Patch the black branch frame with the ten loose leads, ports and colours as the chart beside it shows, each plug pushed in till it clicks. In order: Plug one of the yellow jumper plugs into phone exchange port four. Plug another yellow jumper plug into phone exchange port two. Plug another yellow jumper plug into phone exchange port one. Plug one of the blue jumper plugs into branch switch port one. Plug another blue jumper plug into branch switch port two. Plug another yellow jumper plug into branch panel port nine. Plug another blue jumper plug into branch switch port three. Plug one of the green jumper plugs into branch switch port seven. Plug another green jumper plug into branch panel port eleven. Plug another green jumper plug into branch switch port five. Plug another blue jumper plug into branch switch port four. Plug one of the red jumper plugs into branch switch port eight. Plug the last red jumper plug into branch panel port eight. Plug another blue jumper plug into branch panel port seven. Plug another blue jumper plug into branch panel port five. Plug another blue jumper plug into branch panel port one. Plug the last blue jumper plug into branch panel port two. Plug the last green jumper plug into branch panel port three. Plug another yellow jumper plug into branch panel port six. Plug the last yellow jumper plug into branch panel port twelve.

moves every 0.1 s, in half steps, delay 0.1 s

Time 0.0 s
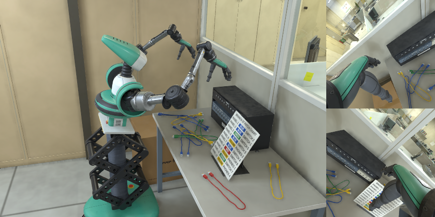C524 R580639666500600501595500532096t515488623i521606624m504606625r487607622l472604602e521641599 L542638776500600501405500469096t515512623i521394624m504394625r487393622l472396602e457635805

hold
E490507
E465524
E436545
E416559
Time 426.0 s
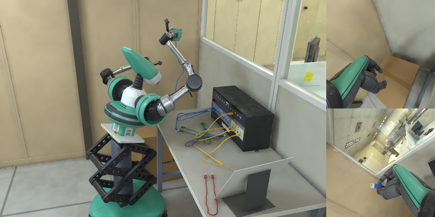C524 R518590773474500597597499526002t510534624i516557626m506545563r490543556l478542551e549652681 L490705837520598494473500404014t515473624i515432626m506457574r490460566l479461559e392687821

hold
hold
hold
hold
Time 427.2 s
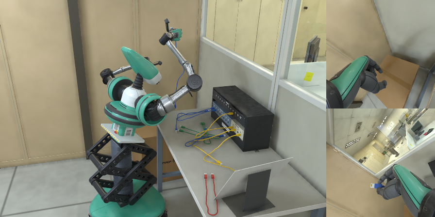C524 R518590773474500597597499526002t510534624i516557626m506545563r490543556l478542551e549652681 L490705837520598494473500404014t515473624i515432626m506457574r490460566l479461559e392687821

hold
hold
hold
hold
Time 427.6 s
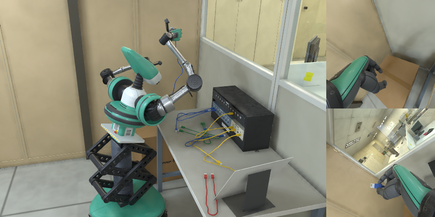C524 R518590773474500597597499526002t510534624i516557626m506545563r490543556l478542551e549652681 L490705837520598494473500404014t515473624i515432626m506457574r490460566l479461559e392687821

hold
R504500501500502500500
R511500505500504500500
R520500509500506500500
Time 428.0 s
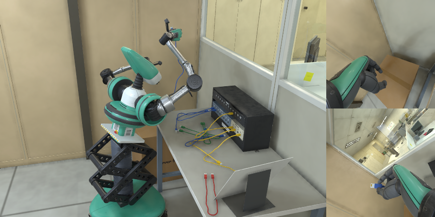C524 R518590774474500597597499526002t510534624i516557626m506545563r490543556l478542551e549652681 L490705837520598494473500404014t515473624i515432626m506457574r490460566l479461559e392687821

R525500513500508500500
R533500516500510500500
R539500517500514500500
R548502521500516500500
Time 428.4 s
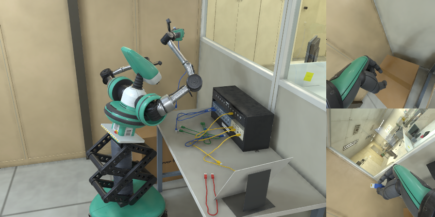C524 R523590776480500598598499520002t510534624i516557626m506545563r490543556l478542551e549652682 L490705837520598494473500404014t515473624i515432626m506457574r490460566l479461559e392687821

R553502525500518500500
R563506529500520500500
R570508529500520500500
R579512533500522500500
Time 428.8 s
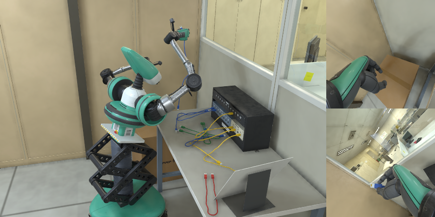C524 R535591782492500600600499508002t510534624i516557626m506545563r490543556l478542551e549652683 L490705837520598494473500404014t515473624i515432626m506457574r490460566l479461559e392687821

R585514535500522500500
R589516537503524499500t504515495
R589516537503524499500t504517494i502486495
R587514536500524500500t505519493i503483493
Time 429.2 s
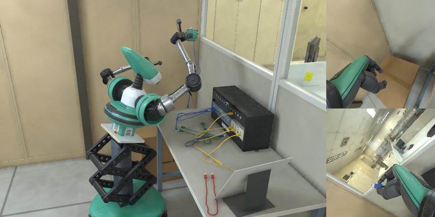C524 R553594789508500600600499492002t510534624i516557626m506545563r490543556l478542551e548653686 L490705837520598494473500404014t515473624i515432626m506457574r490460566l479461559e392687821

R585514535500522500500t504521493i503480492
R581516534500520500500t505522491i503478490e484492523
R575518532500518500500t506525490i504475489e480482518
R568514525500518500500i504476489e476476510
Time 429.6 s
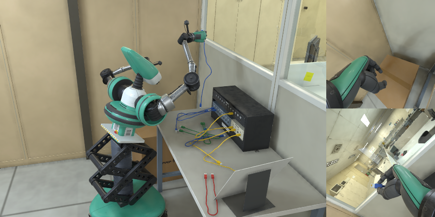C524 R572597797523501597597499477001t509535624i516557626m506545563r490543556l478542551e546653692 L490705837520598494473500404014t515473624i515432626m506457574r490460566l479461559e392687821

R558512521502514501500i501477490e476478513
R551512518502512501500t510523491e481492516
R543512515500508500500
R537512513500506500500t510521493i504479491
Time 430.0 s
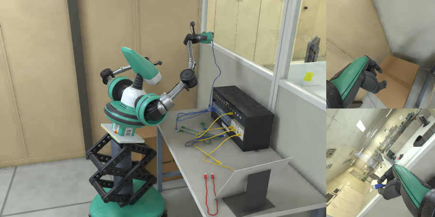C524 R585600802533500594594499467000t507536623i516557626m506545563r490543556l478542551e541649695 L490705837520598494473500404014t515473624i515432626m506457574r490460566l479461559e392687821

R529510511500506500500t509514496i503486495
R520508506t507511497i502489496
R512506504
R502510497500504500500
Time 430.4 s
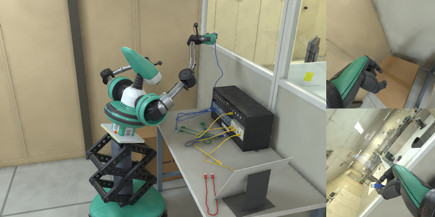C524 R592603804536501593593499464001t511535624i517557626m506545563r490543556l478542551e540650699 L490705837520598494473500404014t515473624i515432626m506457574r490460566l479461559e392687821

R491518489497506501500
R474532477493508503500
R463544469492510504500t503513496i502486495
R450558460489512505500t503516495i502484494
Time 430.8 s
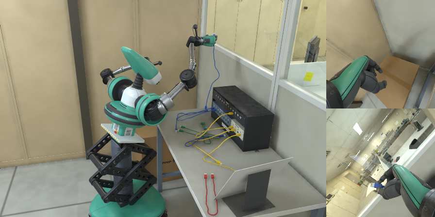C524 R590607802540503592592499460002t512535624i516558626m506545563r490543556l478542551e542651696 L490705837520598494473500404014t515473624i515432626m506457574r490460566l479461559e392687821

R441568452485514507500t504518494i503481493
R438574449484516509500t504520493i504479492
R439576451485518507500t504523491i504477490
R440582453487516508500t505525490i502476489
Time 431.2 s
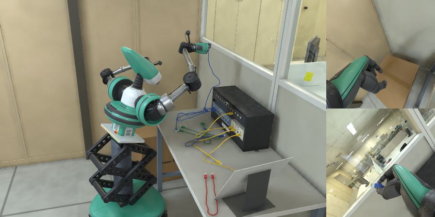C524 R579620793548512587587499451001t511535624i518557626m506545563r490543556l478542551e547652688 L490705837520598494473500404014t515473624i515432626m506457574r490460566l479461559e392687821

R443590453486516510500t508523491i499478490e501488474
R446596455486516510500t511523491e489472473
R447598454489516509500t513523491i503477489e484468477
R446600455489514509500e483472486
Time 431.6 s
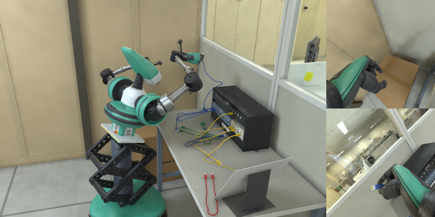C524 R568639783557522579581498442000t506536623i516556626m506545563r490543556l478542551e547650683 L490705837520598494473500404014t515473624i515432626m506457574r490460566l479461559e392687821

R449600455488514511500e483474493
R451600454488516511500e479474502
R453600455488516511500e474472509
R468600456486518513500e476478513
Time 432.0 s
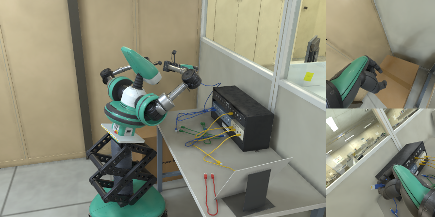C524 R557660773563531572575499434000t507536623i517556626m506545563r490543556l478542551e544645681 L490705837520598494473500404014t515473624i515432626m506457574r490460566l479461559e392687821

R488596455484522516500e479482512
R514594456485526519500t513524490e485490511
R537592457485528521500e496500509
R553590459484530523500e507510507
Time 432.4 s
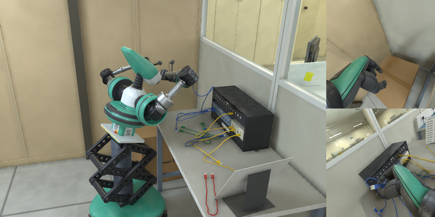C524 R556683762570545556563499423000t508536623i517556626m506545563r490543556l478542551e540641683 L489705837520598494473500404014t515473624i515432626m506457574r490460566l479461559e392687821

R560590456483532525500e509512508
R561590457485532526500e518524510
R563588458486532524500e528536509
R563584466487528523500t508522492i503480491
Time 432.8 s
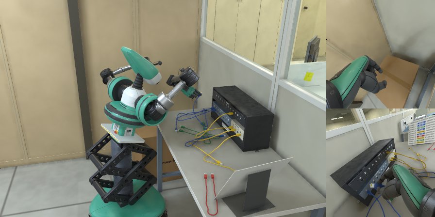C524 R567700754571560537547499412001t511535623i517557626m506545563r490543556l478542551e542644685 L490705837520598494473500404014t515473624i515432626m506457574r490460566l479461559e392687821

R560580473486524520500t507519493i502482492
R556572485491520516500t506517495i501484494
R552564495494516513500t506514496i500486495
R545552502496512509500t505513496i502487496
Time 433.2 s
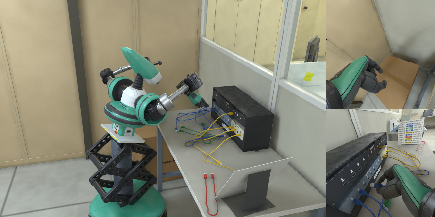C524 R579718748567572519531497405002t513535624i516558626m506545563r490543556l478542551e548653687 L490705837520598494473500404014t515473624i515432626m506457574r490460566l479461559e392687821

R537544506497510508500t504516495i503484494
R525530505t502518494i503481493
R518520503499502502500t501516495i502483494
Rt501512496i501487495
